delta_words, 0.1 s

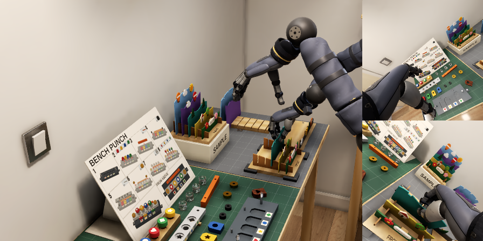R 328 824 1546, -9 100 2, -95 -9 31, 0, tips 15 39 124, 21 53 125, 4 51 125, -12 50 121, -27 50 109. L 194 498 1178, 0 100 0, 89 0 -45, 96, tips 15 12 123, 21 -106 124, 4 -106 125, -13 -107 122, -28 -104 102. Base. Camera 929, -2 43 90, 100 4 0

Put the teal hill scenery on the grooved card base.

R down 3t500513495i499493498m500497499r500499500l500499500 L right 0
